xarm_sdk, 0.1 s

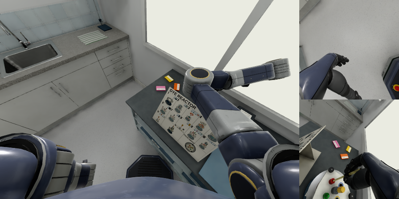R 518 -376 1113, 1 1 -100, 82 58 1, 5, tips 16 37 124, 23 57 125, 6 57 125, -10 43 56, -22 42 51. L 29 467 594, -38 -44 -81, -38 -72 57, 96, tips 15 12 123, 21 -106 124, 4 -106 125, -13 -107 122, -28 -104 102. Base. Camera 105 3 1570, 57 2 -82, 4 -100 0
right.set_servo_cartesian([517.7, -375.5, 1112.8, 179.4, 0.1, 125.2])
right.set_gripper_position(47)
right.move_thumb(15.9, 36.7, 124.1)
right.move_index(23.2, 56.9, 124.8)
right.move_middle(6.0, 57.0, 125.2)
right.move_ring(-10.2, 43.1, 55.7)
right.move_little(-22.1, 42.3, 50.7)
left.set_servo_cartesian([29.0, 467.4, 594.1, 144.7, 6.3, -32.2])
left.set_gripper_position(850)
left.move_thumb(15.1, 12.0, 123.1)
left.move_index(21.1, -105.7, 124.2)
left.move_middle(4.0, -106.2, 125.3)
left.move_ring(-12.5, -106.9, 121.5)
left.move_little(-28.1, -104.4, 102.2)
base.move(0.0, 0.0, 0.0)

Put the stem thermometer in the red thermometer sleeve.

right.set_servo_cartesian([517.9, -375.8, 1107.5, 179.4, 0.1, 125.2])
right.set_gripper_position(0)
right.move_thumb(15.0, 46.2, 121.0)
right.move_index(22.5, 53.6, 123.6)
right.move_middle(5.8, 50.4, 122.1)
right.move_ring(-10.4, 43.4, 55.6)
right.move_little(-21.6, 41.8, 51.0)
left.set_servo_cartesian([29.0, 467.5, 594.1, 144.7, 6.3, -32.2])
